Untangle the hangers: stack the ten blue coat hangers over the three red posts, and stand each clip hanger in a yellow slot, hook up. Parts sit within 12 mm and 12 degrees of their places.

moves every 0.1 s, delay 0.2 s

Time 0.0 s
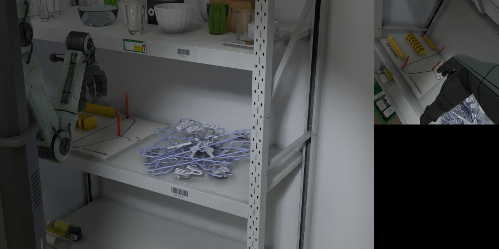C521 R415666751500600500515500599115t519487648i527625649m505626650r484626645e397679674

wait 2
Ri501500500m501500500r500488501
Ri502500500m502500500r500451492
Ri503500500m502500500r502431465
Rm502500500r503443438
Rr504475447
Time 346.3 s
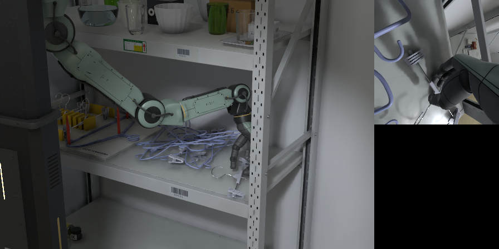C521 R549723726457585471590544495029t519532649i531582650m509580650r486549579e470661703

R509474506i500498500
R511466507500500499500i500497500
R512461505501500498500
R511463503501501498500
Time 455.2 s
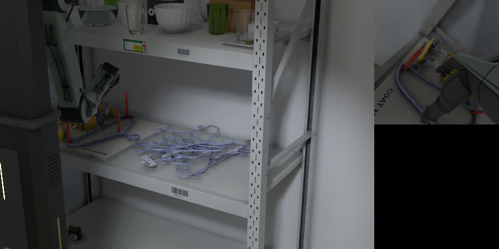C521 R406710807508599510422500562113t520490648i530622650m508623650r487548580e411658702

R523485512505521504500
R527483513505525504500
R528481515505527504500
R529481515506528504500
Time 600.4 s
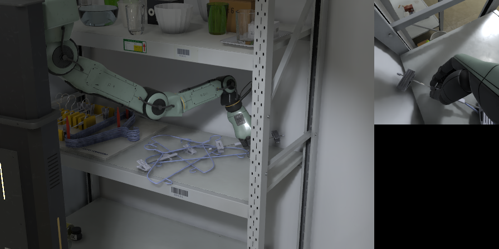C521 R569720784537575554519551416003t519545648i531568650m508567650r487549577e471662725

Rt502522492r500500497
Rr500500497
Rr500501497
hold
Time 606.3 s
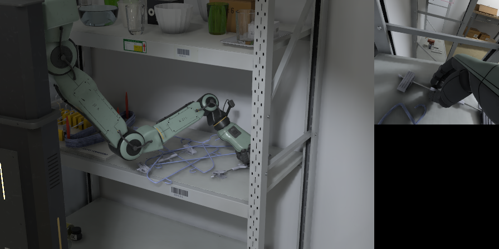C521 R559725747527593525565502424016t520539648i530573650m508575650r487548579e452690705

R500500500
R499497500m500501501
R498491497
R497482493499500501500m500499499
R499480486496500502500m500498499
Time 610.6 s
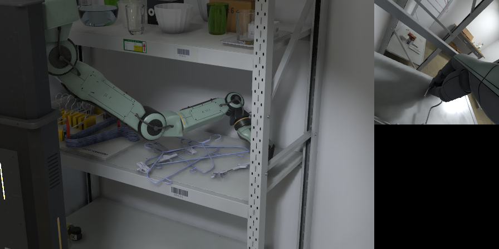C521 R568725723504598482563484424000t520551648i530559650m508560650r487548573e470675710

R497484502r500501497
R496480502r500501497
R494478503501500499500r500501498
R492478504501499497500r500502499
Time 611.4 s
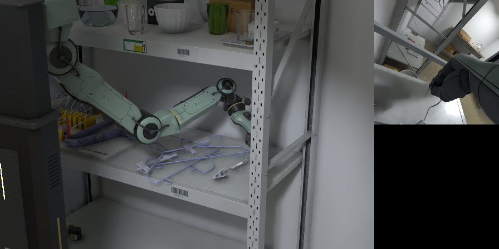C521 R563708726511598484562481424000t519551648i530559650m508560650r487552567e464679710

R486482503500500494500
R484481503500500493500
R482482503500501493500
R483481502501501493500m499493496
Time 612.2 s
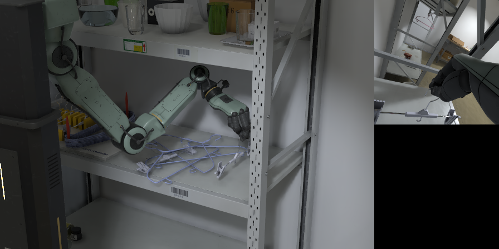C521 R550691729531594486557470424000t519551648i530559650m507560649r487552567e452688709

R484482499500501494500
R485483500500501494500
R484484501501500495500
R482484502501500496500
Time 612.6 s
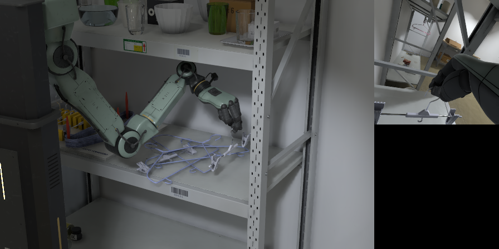C521 R543683728540591487554465423000t519551648i530559650m507560649r487552567e447691709

R481484502501500497500t502509497i499496498m500495498
R481486503501500498500t502511497i499495498
R481487503500500498500t502512496m500494497
R482487503500500498500t502514495i498494497m500493496
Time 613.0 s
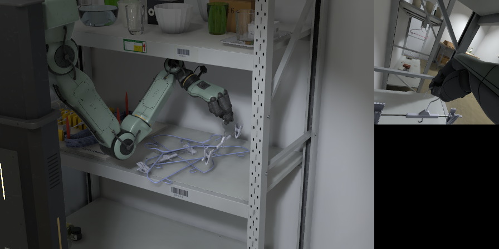C521 R535676730545589489552464423000t519551648i531559650m508560650r487552567e443692710

R486489503501500499500
R491492502t501511496i498495498m499494497
R495497501t501510497i499496499m499494497
R499499500500500500500t500505498i500498499m500496498
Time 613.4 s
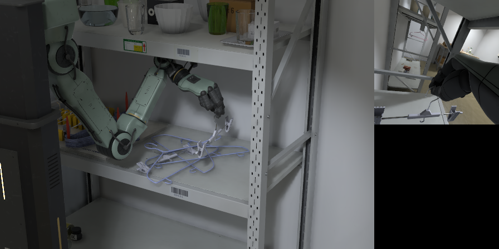C521 R529671731547588490551463422000t520552648i530558649m508560650r487552567e441693711

Ri499497499
hold
R499500500r500499501
R498500501500500499500
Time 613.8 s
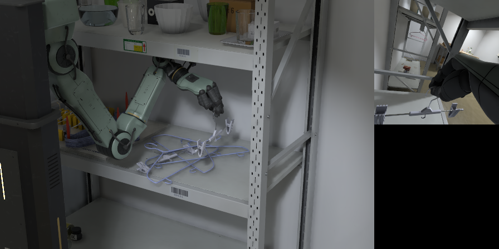C521 R528671731547588490551463422000t520550648i531559650m509560650r487552567e441693711

R496500504499498498500
R488501510497494494500
R480502515495491491500
R474502521493488488500t501507498i499496499m499496498
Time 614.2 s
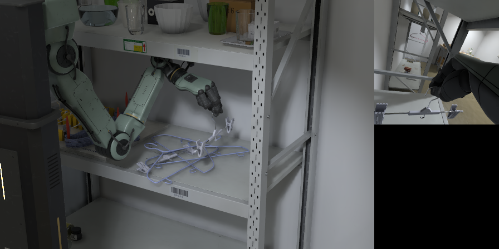C521 R526671733551585490553459426000t520550648i530559650m509560650r487551568e437695710

R470503524492486486500
R469504525492485485500t501509497i499495498m499495498
R469504525492485485500t501511497i499495498r500501499
R468504526491484484500t501512496i499495498m499494497
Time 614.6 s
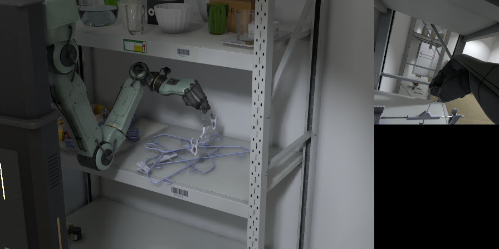C521 R514672743569572493556440443000t519550648i530558650m508559650r487551568e422702701

R467505526491483484500t502514495i498495498
R468505526491483485500t502516494m500493496
R470505525492484485500
R471505524492485485500i498494497
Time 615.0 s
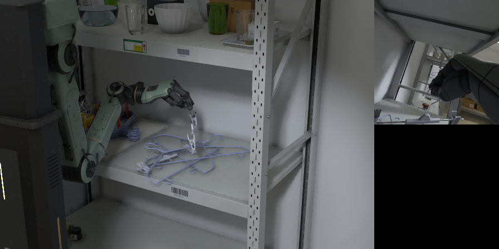C521 R500673755585553503551421466000t519550648i530558649m508559650r487552567e411706687

R471505524492484485500
R471504524492484486500
R471502523492484487500
R469500523493482491500
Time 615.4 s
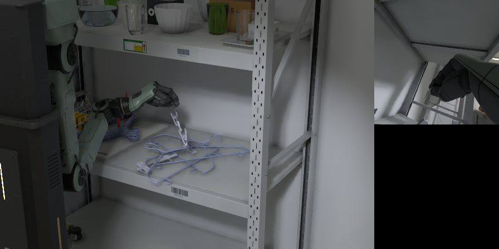C521 R487674767592535518537408487000t519549649i530557649m509559650r487552567e406708676

R468497523494480495500
R467493523495479499500
R466491523495478502500
R465491522494477503500
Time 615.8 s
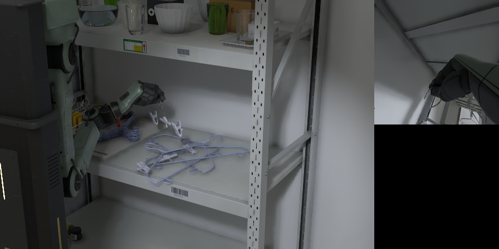C521 R473672778586530541530405506000t519549649i530557649m509559650r487552567e404708667

R466491522494478503500
R468490521495479503500
R471490520496480502500
R474491519496482502500
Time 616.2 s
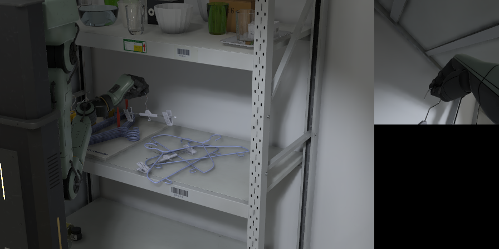C521 R457669789568538563529408525000t519549649i530557649m509559650r487552567e404707663

R477492517497484502500
R478493516497485502500
R479493515497485503500
R479493515496485503500
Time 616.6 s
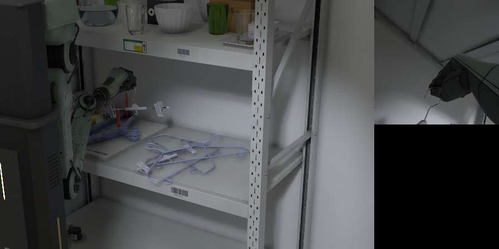C521 R445665797550544575524410536000t519549649i530557649m509559650r487552567e404708665

R479493515496486502500
R479494516497486502500
R478493517497485502500
R478492517496484502500
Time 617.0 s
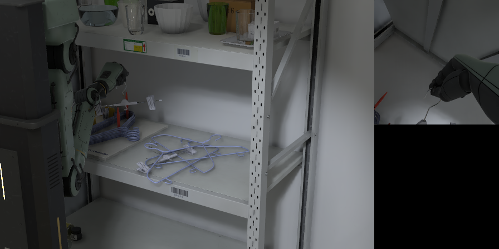C521 R435663805531550581518413546000t519549649i530557649m509559650r487552567e405708671

R477492518496484503500
R474492521496482503500
R471491523495480503500
R469490525494479503500
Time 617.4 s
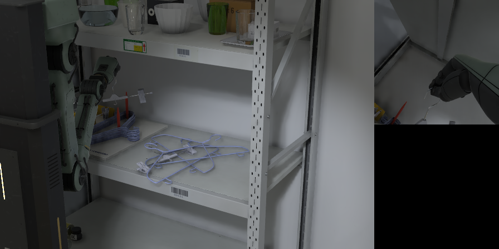C521 R423660813509555583509417554000t519549649i530557649m509559650r487552567e407707682

R467489526494478503500
R467490527495477503500
R468490527495477503500
R472491526495480502500
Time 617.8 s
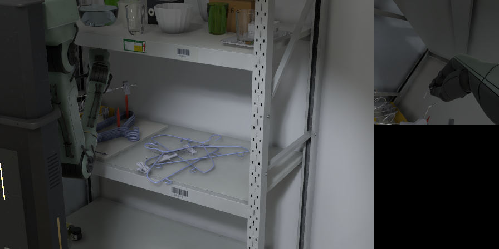C521 R407656824481562576493422562000t519549649i530557649m509559650r487552567e411703701

R476494526495482501500
R481498525496485499500
R486500525497488498500
R488501525497489497500
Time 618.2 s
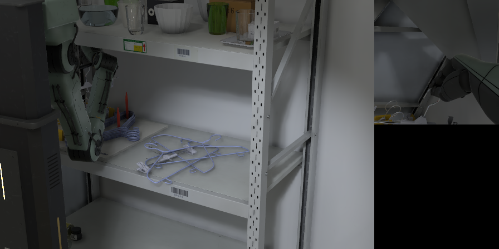C521 R395655835462567564477426563000t519549649i530557649m509559650r487552567e415696718

R489501524498489497500
R489503522497489496500
R490506519496490495500
R492510513495492494500
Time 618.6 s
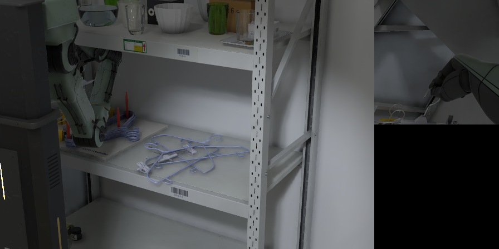C521 R390656845456572554462431562000t519549649i530557649m509559650r487552567e417688731

R494516507494493492500
R495519503493494490500
R495519502493495490500
R495519501492495490500
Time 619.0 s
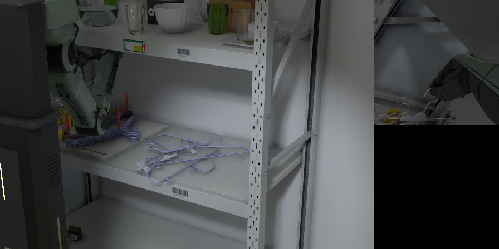C521 R386664849459581542448442562000t519549649i530557649m509559650r487552567e417682739

R495519501492494490500
R496518501494495491500
R497514501495496492500
R497509500496497495500
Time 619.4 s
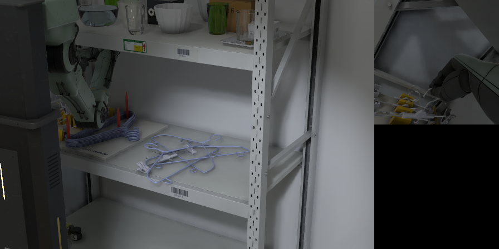C521 R385673849469590529435457563000t519549649i530557649m509559650r487552567e415677743

R499504500
hold
hold
R500499500500500499500
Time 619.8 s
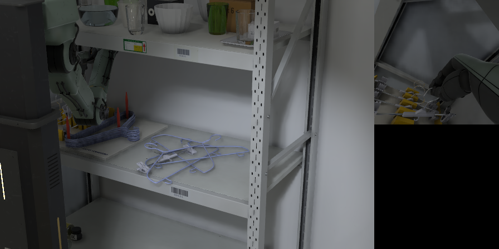C521 R384676849472593525432463563000t519549649i530557649m509559650r487552567e415676745

hold
hold
R500500500500501501500
R499501500501502502500
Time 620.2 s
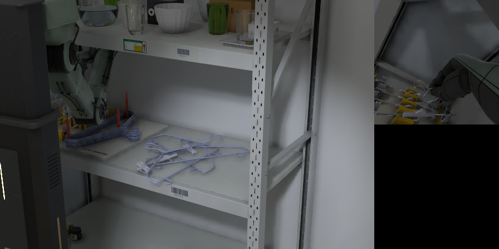C521 R384675849473593525431463563000t519549649i530557649m509559650r487552567e415676745

R498503499502504504500
R497505499503507505500
R497506500503508506500
R497506500503508507500
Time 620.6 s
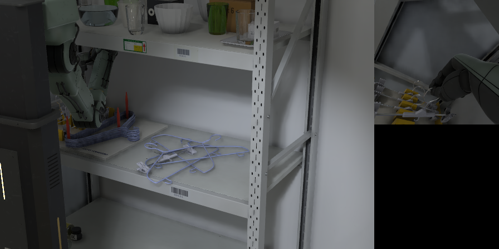C521 R383677849470591530438458566000t519549649i530557649m509559650r487552567e414680741

R497506499503508507500
R497506499503507506500
R497503500503505504500
R498502500502503502500
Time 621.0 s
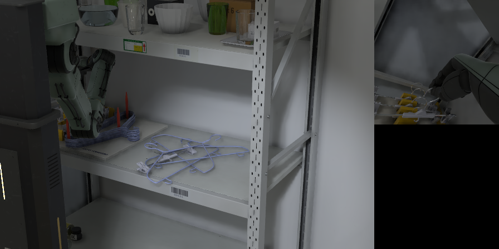C521 R382679849465586537450449570000t519549649i530557649m509559650r487552567e412686734

hold
hold
hold
R499501499
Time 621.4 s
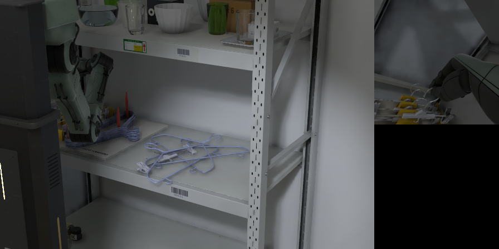C521 R381680849464585540453447571000t519549649i530557649m509559650r487552567e412687732

R499504498500499500500
R498509498
R498513498500499500500
R498516498
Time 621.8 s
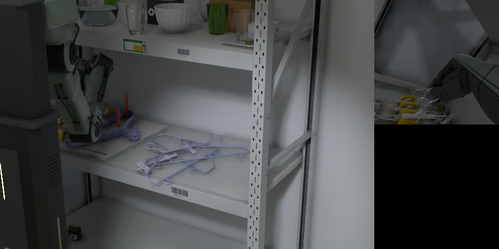C521 R381682849464585539453447570000t519549649i530557649m509559650r487552567e412688731

R499517498500499500500
R500516499
R502515501
R503515501
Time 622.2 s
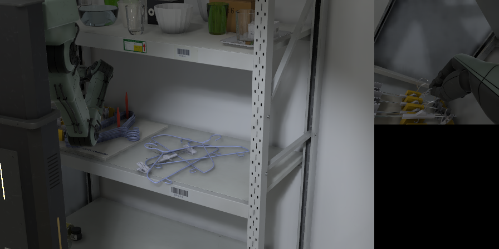C521 R380689848464585539452447570000t519549649i530557649m509559650r487552567e411690729

R503514500500499500500
R504511500500494500500
R504508501500490500500
R503504501500488500500
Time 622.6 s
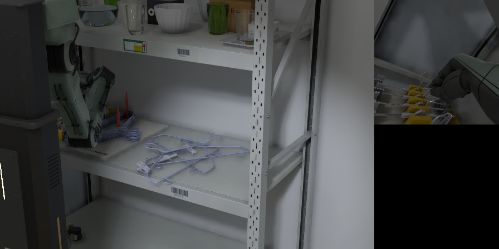C521 R381695848462585537449447568000t519549649i530557649m509559650r487552567e412690729

R502503501499487500500
R501502501499490500500
R501501501500494500500
R501501500500497500500
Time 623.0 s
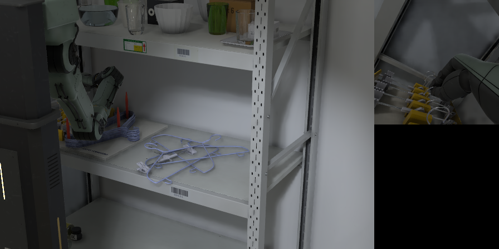C521 R382696848456585530438447558000t519549649i530557649m509559650r487552567e416685735

hold
Rt502512497i499496499m498495498
Rt501508498i500498500m499497499
Rt501506498m499498499
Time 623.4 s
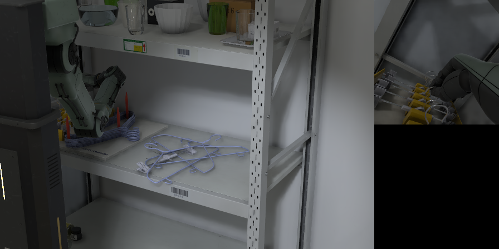C521 R382697848455585529436447556000t519549649i530557649m509559650r487552567e416684736

Rt500502499i499498499m500499499
Rt500499500i499499500m501500500r500500501
Rt500498500i499501500m501502499r500499502
Rt500495500i500507501m500506500r500498506
Rt500492500i501509501m500509500r500499506
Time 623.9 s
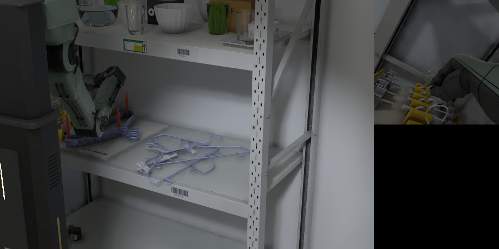C521 R382697848455585529436447556000t519549649i530560650m509560650r487552568e416684736

Rt500490500i501511500m500510500r500499507
Ri500509500m500508500r500499506
Rt500497500i500505499r500498504
Rt501500500r500499502
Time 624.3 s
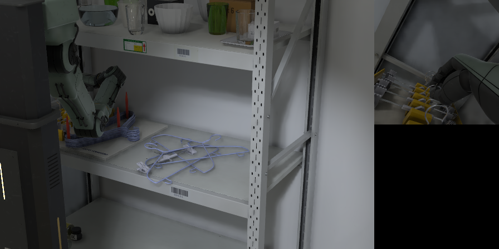C521 R382697848455585529436447556011t519539649i531570650m509570650r487550576e416684736

Rr500499501
Rt500501500
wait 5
R501498499
R502496499
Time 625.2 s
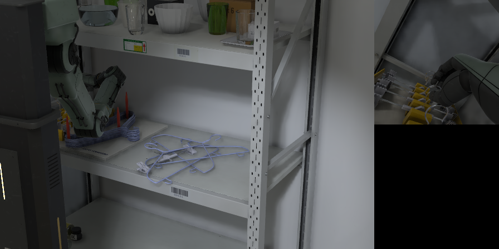C521 R382697848455585529436447556015t519539649i531573650m509573650r487548579e416684736

R505491497
R508484495
R508480495
R506480496
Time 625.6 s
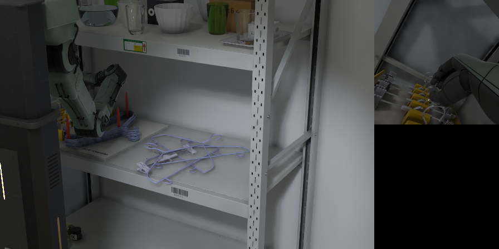C521 R384692847455585529436447556015t519539649i531573650m509573650r487548579e417684736

R504485498
R502491499
R500496500
hold
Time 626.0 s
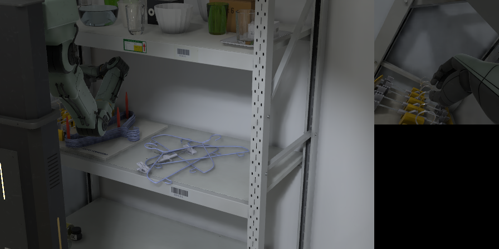C521 R386686846455585529436447556015t519539649i531573650m509573650r487548579e418683737

hold
hold
R505500497499502501500t500496500i500504500m500504500
R512501494498506501500t500493500i500507500m500507500
R524503487496513501500t500490500i500510500m500510500
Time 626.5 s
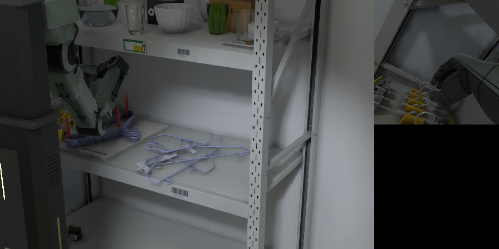C521 R386686846455585529437447557015t519539649i531573650m509574650r487548579e419683736

R535504480493519502500t500489500i500510500m500510500
R543504476492523503500t500489500i500511500m500511500
R547505474491525503500t500488500i500511500m500511500
R548506474490525503500t500489500i500511500m500511500
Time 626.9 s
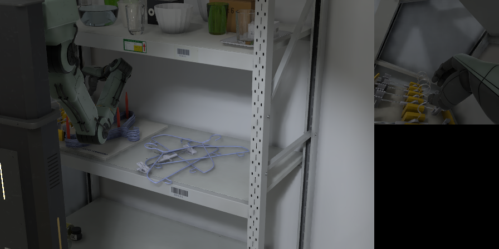C521 R399687839460586532453451574039t519527649i531585650m509586650r487548579e420692725

R548506474490525503500t500489500i500510500m499510500
R547506475491525503500t500489500i500510500m499510500
R545506476491524503500t500489500i500510500m500510500
R546506476490524503500t500489500i500511500m500511500
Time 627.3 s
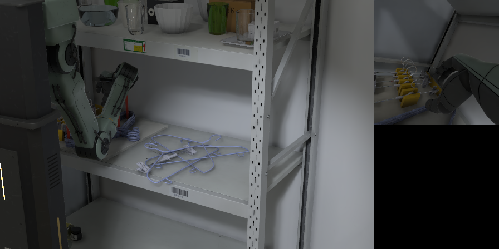C521 R420689827468588534489461591067t519513649i531600650m508600650r487548579e421698712

R548506475490525502500t500489500i500511500m500511500
R549506474490526502500t500490500i500510500m500510500
R548506474490526503500
R544506472490526503500
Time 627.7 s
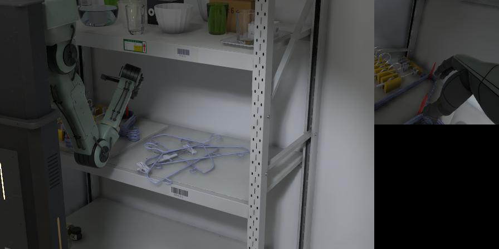C521 R442692816475591532526474593096t519498649i531614650m508614650r487548579e422700706

R539507469490526502500
R528509464490525502500
R518510459491524503500
R514511455492525503500
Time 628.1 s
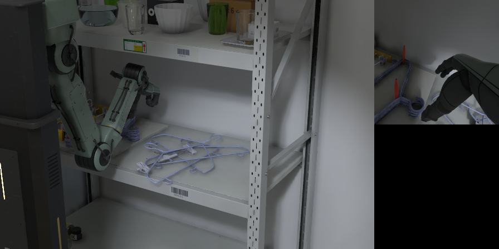C521 R460695802482594528562489578105t519494649i531618650m508618650r487548579e423701702

R514512453492526503500
R514513452491527504500
R514513453491526504500
R514512455491525503500
